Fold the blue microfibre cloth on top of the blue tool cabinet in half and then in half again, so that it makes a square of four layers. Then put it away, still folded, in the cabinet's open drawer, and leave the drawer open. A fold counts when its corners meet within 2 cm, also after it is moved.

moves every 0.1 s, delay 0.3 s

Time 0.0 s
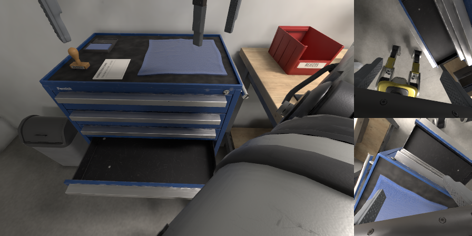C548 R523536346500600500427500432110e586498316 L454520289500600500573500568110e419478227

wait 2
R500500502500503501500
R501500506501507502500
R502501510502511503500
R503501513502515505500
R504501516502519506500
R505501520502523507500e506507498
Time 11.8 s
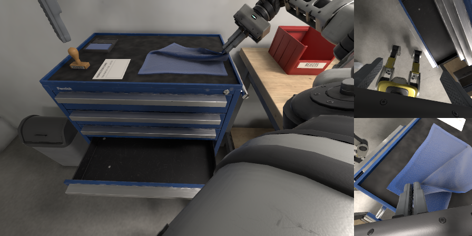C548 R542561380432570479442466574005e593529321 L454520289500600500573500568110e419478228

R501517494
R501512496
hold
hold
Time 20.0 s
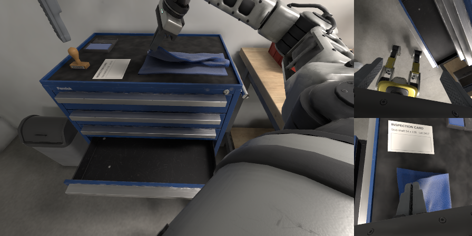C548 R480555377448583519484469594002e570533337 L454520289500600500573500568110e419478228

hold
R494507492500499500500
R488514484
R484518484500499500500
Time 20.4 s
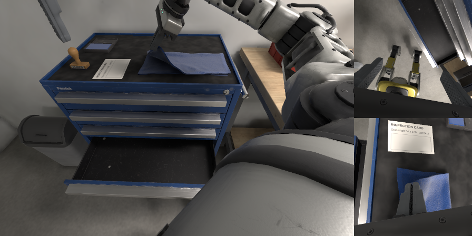C548 R480555377447583518484469594002e570533337 L454520289500600500573500568110e419478228

R484519489
R484520495e493502503
R485519500
R487517505
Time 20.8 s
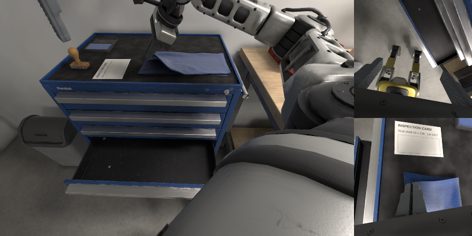C548 R475561372447583518483469594002e569535337 L454520289500600500573500568110e419478228

R490516506
R494509504
R498503501
hold
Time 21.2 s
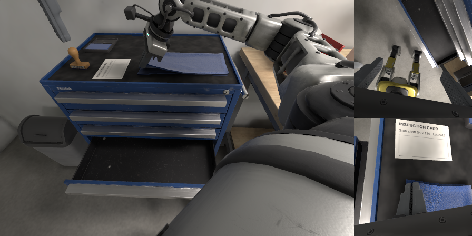C548 R468570373447583518483469594002e564537339 L454520289500600500573500568110e419478228

hold
hold
R500500500500500500516
hold
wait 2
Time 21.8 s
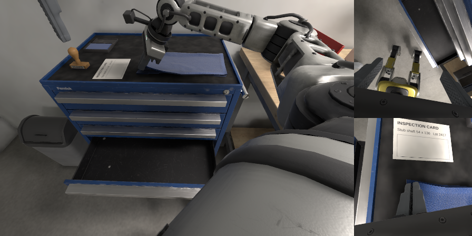C548 R468571373447583518483469594002e564537339 L454520289500600500573500568110e419478228

R500499500500500500512
R500497500
R502490499500500500504
R507480496
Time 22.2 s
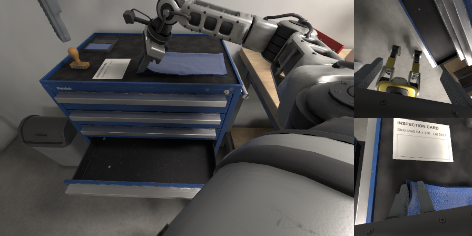C548 R468571373447583518483469594030e564537339 L454520289500600500573500568110e419478228

R509477497500503500500
R507482501499508500500
R504490504499513499503
R503494505499517499500
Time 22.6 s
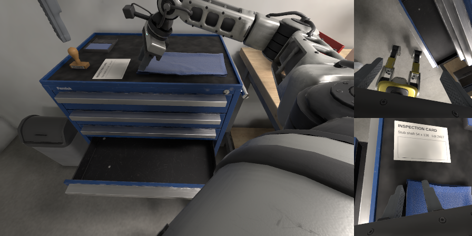C548 R470565372447583518484469594034e565535339 L454520289500600500573500568110e419478228

R503495506498518499500
R503495507498519499500
R503496508498519499500
R503497507498519499500
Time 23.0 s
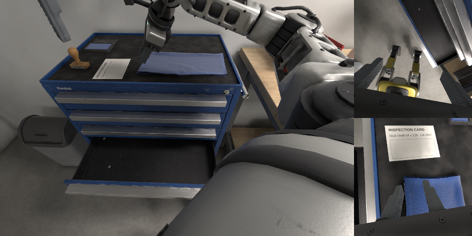C548 R472560374453584527503471596037e564534339 L454520289500600500573500568110e419478228

R502496508498519499500
R502496508499519499500
R502497508499519499503
R502498508498519499500
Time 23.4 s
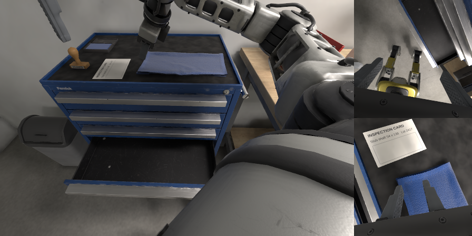C548 R473559377463585536530474592037e560533341 L454520289500600500573500568110e419478228

R501498507498518499500
R499498506498518499500
R499499505499519500500
R499499503499519501500
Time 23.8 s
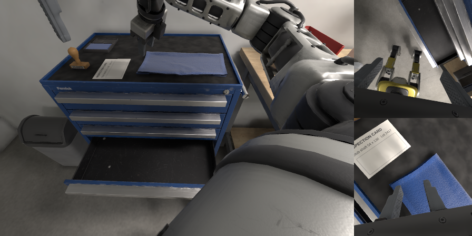C548 R474557380474587542551475582040e555532342 L454520289500600500573500568110e419478228

R500499502499519501500
R499500502499519501500
R498501502499518502503
R498500503499518502500
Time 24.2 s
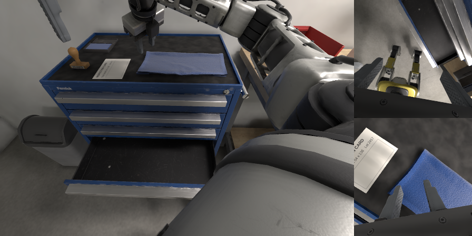C548 R473557382488588546574477563040e547531343 L454520289500600500573500568110e419478228

R498500502499519501500
R498500501499519501500
R498500501499519502500
R499500502499519502500
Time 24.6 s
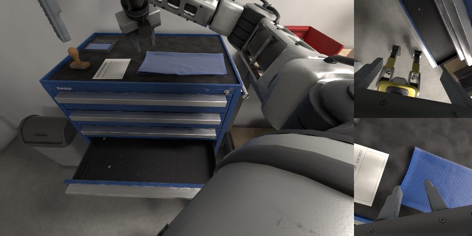C548 R473557383499589546589480540043e540531344 L454520289500600500573500568110e419478228

R498500502499518501500e484491499
R498500501499518501500e487486498 Le500499500
R499500501499514501500
R500501501499507501500e496495499
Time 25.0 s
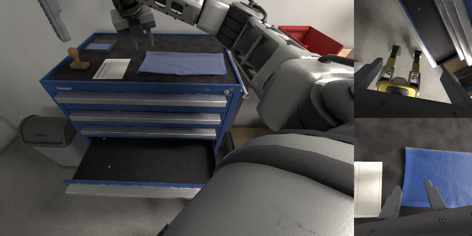C548 R472557384510589544598483513043e533529343 L454520289500600500573500568110e418478228

hold
hold
hold
R498510506499500499500
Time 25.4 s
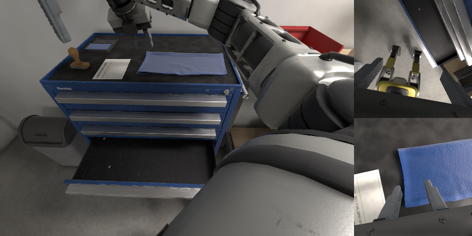C548 R472557384515590540599484497043e530526343 L454520289500600500573500568110e419478227

R497520512498501499500
R497525514497501499500
R497524513497501499500
R498521509
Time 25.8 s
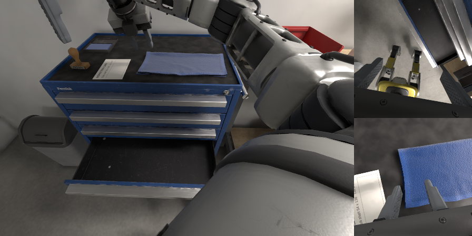C548 R471560386516590539599484497043e528528343 L454520289500600500573500568110e418478228

R499518505499501500500
R500516503
R500513501
R500508500
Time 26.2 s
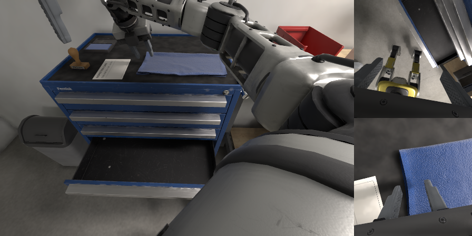C548 R470570391518592536598482496043e526531342 L454520289500600500573500568110e419478228

hold
hold
hold
hold
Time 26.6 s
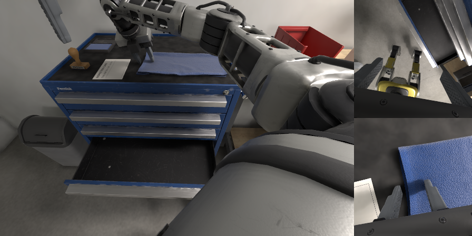C548 R470574391518592535598483496043e526533342 L454520289500600500573500568110e419478228

R500501500
R500502500
hold
R500503500
hold
R501503500500500500491
R504503500
R506502500500500499490
R508502500
R507502500500500500490
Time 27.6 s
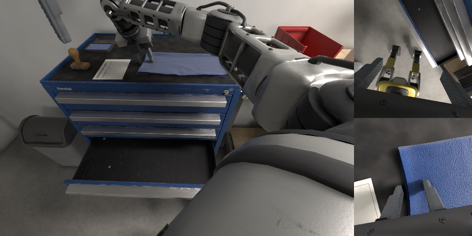C548 R470575391517592536599483496034e527533343 L454520289500600500573500568110e419478228

R507503500
R507503500499500500493
R508503500499500499493
R507504501500500499495
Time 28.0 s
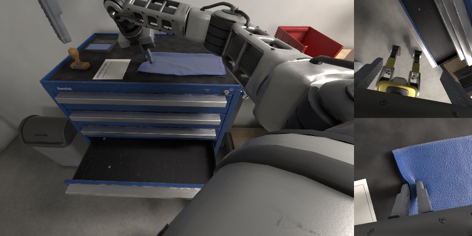C548 R473575391517592536598483496014e530533343 L454520289500600500573500568110e418478228

R504503501500500500495
hold
hold
hold
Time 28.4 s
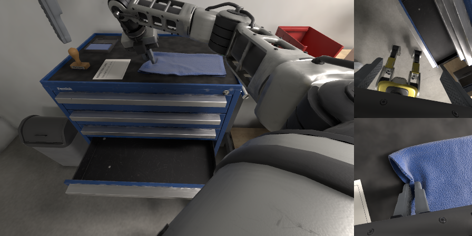C548 R475575391518592536598483496008e532533343 L454520289500600500573500568110e418478228

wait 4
R504494500500501500500
R507484500501501501500
R508472500501500502500
R509464499500500502500
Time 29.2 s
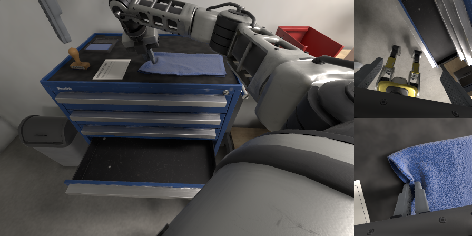C548 R476574391518592536598483496008e532533343 L454520289500600500573500568110e419478228

R515461499500501504500
R521463499500500505500
R529466499500500506500
R533469498500501507500
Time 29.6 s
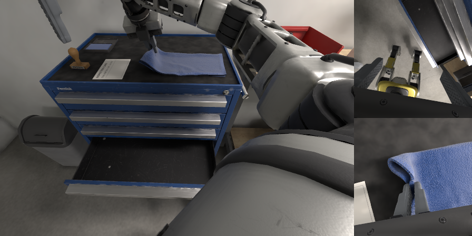C548 R481560391514592537599487495008e537528344 L454520289500600500573500568110e419478228

R538475497500501508500
R542482497500500508500
R545490497500501509500
R545497497500501510500
